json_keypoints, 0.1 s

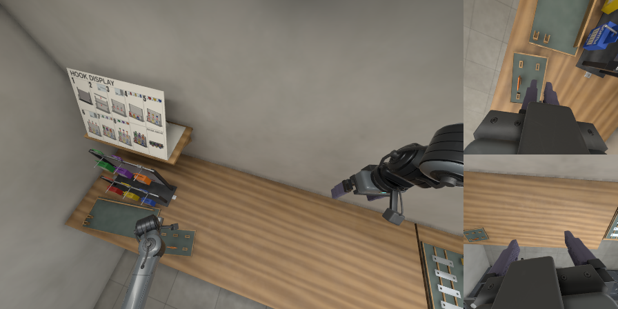R 391 -348 546, 0 0 -100, 0 -100 0, 94. L 276 356 165, 1 19 -98, 100 -4 0, 17. Head 4 62. Camera 224 4 1066, 47 3 -88, 7 -100 0
{"right": {"points": [391.1, -348.3, 665.8, 391.1, -291.3, 545.8, 391.0, -405.3, 545.8]}, "left": {"points": [274.9, 333.6, 283.2, 294.9, 355.4, 165.4, 257.6, 357.0, 165.3]}, "head": [0.068, 1.081]}

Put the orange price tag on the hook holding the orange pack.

{"right": {"points": [391.0, -348.3, 666.0, 391.1, -291.4, 545.9, 390.9, -405.4, 546.0]}, "left": {"points": [240.6, 311.3, 243.4, 260.4, 332.3, 125.4, 223.1, 333.5, 125.3]}}
